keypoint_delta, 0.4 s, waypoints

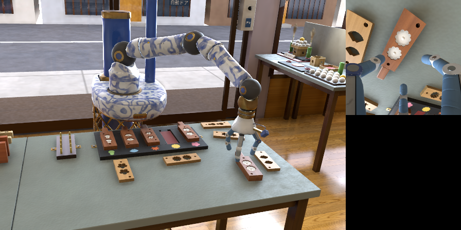R 283 599 1139, -2 100 1, -98 -2 -19, 84, tips 0 -50 147, 43 25 147, -43 25 147. Base. Camera 664, 2 37 93, 100 -5 0

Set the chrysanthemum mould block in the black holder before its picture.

R522511474508499498499502498i500500500m501500500 B500500500
